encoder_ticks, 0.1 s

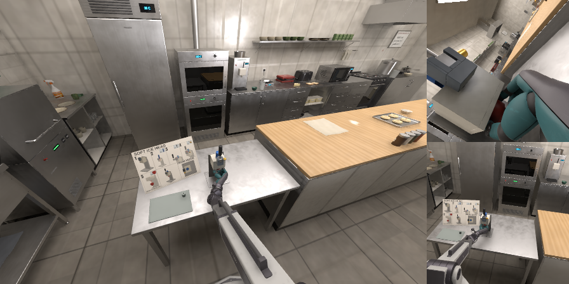R joints -21 61 83 49 48 53, 731 161 148, 90 41 13, 41 -91 0, 18, tips 15 22 122, 15 73 123, 6 37 87, -9 31 79, -18 32 71. Torso joints 681. Base. Camera 41 174 876, 80 2 -59, 3 -100 0
1804,2740,83,2601,2596,2656,18,15,22,122,15,73,123,6,37,87,-9,31,79,-18,32,71,681,0,0,2048

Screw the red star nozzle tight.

1842,2734,73,2458,2528,2778,3,16,29,119,17,56,120,6,35,83,-9,30,75,-17,31,68,681,0,0,2048
